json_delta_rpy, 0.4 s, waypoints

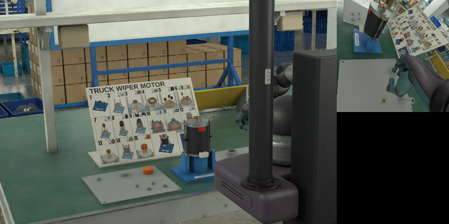R 585 -203 108, 1 2 -100, 64 77 2, 12, tips 17 28 107, 17 66 108, 7 43 74, -10 40 66, -21 39 59. Base. Camera -1074 771 662, 90 -36 -24, -38 -93 -3

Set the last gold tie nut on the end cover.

{"arm": {"position": {"x": 8.9, "y": -75.4, "z": -80.5}, "rotation": {"roll": -0.4, "pitch": 0.1, "yaw": -2.7}, "thumb": {"thumb_x": -0.2, "thumb_y": 0.7, "thumb_z": 0.1}, "index": {"index_x": 0.0, "index_y": 0.1, "index_z": 0.0}, "middle": {"middle_x": -0.7, "middle_y": 0.0, "middle_z": -0.7}, "ring": {"ring_x": 0.1, "ring_y": 0.1, "ring_z": 0.4}, "little": {"little_x": 0.7, "little_y": -0.4, "little_z": 0.1}}, "base": {"forward": 0.1, "left": -0.2, "turn_left": 0.0}}
